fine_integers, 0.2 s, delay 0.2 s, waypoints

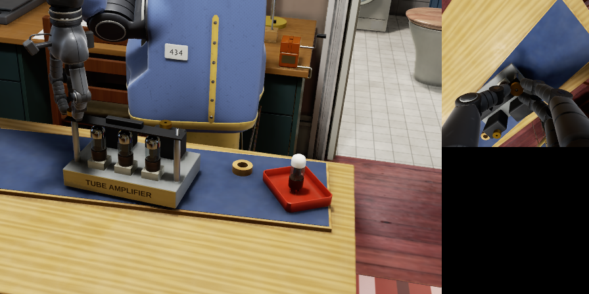R 621 -235 189, 0 1 -100, -85 -52 0, 16, tips 0 -20 176, 15 19 178, -15 17 178. Camera 1725 33 725, -87 3 -49, 1 100 5
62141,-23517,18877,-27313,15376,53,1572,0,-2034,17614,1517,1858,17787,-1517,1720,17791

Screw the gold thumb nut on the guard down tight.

62195,-23626,18844,-19272,24801,161,162,0,-773,17125,1517,894,17422,-1517,766,17387
